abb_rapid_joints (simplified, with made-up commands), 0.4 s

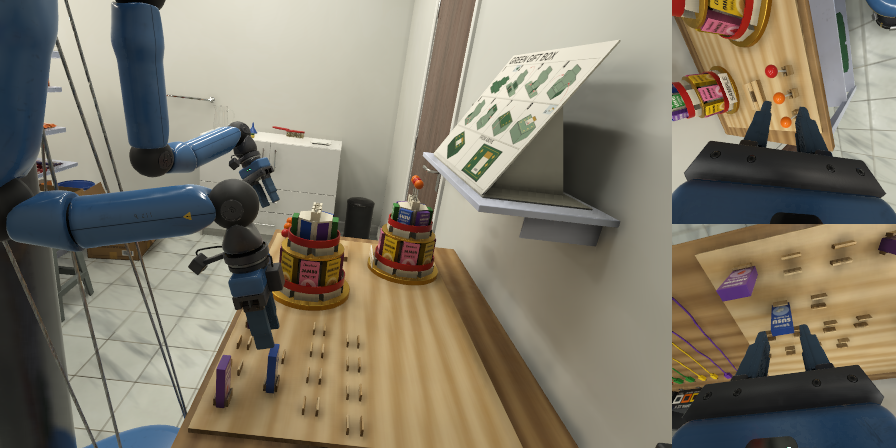R joints 0 -20 121 -3 -85 10, 370 -228 117, 27 -5 -96, 19 98 0, 43. L joints 53 -3 106 36 -101 2, 384 407 152, 46 -35 -81, -59 56 -58, 36. Torso joints 838. Base. Camera 339 -821 523, 20 92 -33, 98 -17 11
T_ROB_R: MoveAbsJ [0.2,-20.1,120.8,-2.9,-84.8,10.5], v10, fine, tool0;
T_ROB_R: g_MoveTo 43.3;
T_ROB_L: MoveAbsJ [53.3,-2.8,105.9,36.3,-100.9,2.3], v10, fine, tool0;
T_ROB_L: g_MoveTo 35.7;
Set_torso [838.0];
Set_base [0.0,0.0,0.0];

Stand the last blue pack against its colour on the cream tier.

T_ROB_R: MoveAbsJ [0.6,-20.2,120.7,-3.1,-84.5,10.2], v10, fine, tool0;
Set_base [-0.1,0.1,0.0];
